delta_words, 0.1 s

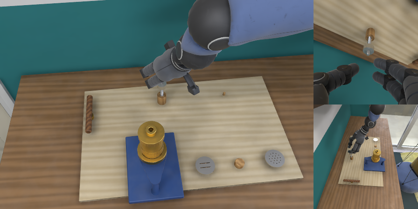R 9 613 561, -24 81 53, -87 7 -49, 27, tips 0 -24 175, 15 25 177, -15 25 178. Camera 1551, -1 81 59, 100 1 0

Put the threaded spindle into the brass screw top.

R right 1 down 3 away 3 ccw 1 open 7t500495501i500503501m500503501
